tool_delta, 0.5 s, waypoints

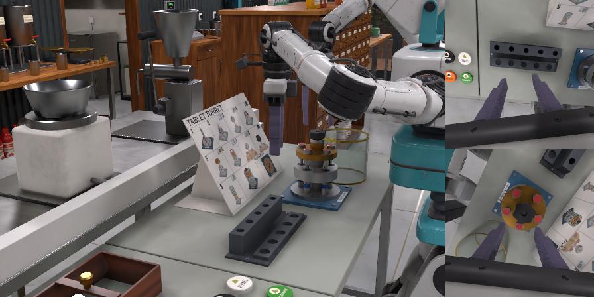R 277 386 1545, 0 100 0, -100 0 5, 62. L 122 366 1216, 0 100 0, 20 0 98, 54. Base. Camera 614, 0 29 96, 100 2 0

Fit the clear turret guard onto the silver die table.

R365474530500500500500 L500501500500500500500 B500500500
